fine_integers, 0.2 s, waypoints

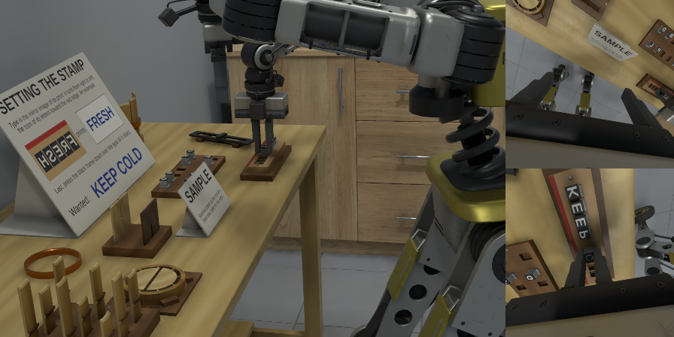R 316 -408 830, 0 0 -100, -96 28 0, 14. L 397 -74 1058, 0 0 -100, 0 -100 0, 110. Base. Camera 384 1370 1427, -2 -94 -34, -100 4 -6
31621,-40759,82953,-18801,25136,-21,1438,39674,-7376,105802,31412,20,9,11000,0,0,0

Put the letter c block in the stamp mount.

31620,-40758,82360,-18744,25191,4,938,39690,-7378,105793,31413,21,4,11000,-67,0,0
